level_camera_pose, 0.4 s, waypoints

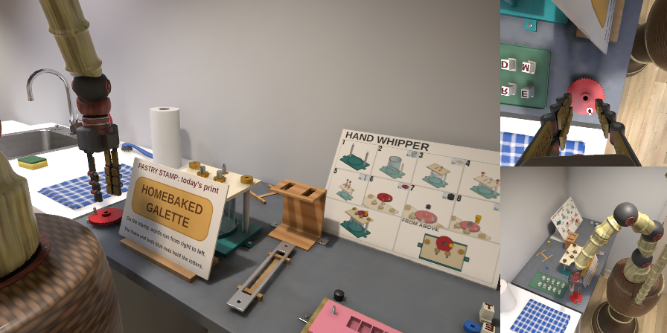R -382 355 797, 1 100 -1, -41 -1 -91, 40. Base. Camera 448, 1 33 95, 100 -3 0
R404589449501600499459499409040 B500500500

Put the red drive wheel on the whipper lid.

R403599449501600499460499408041
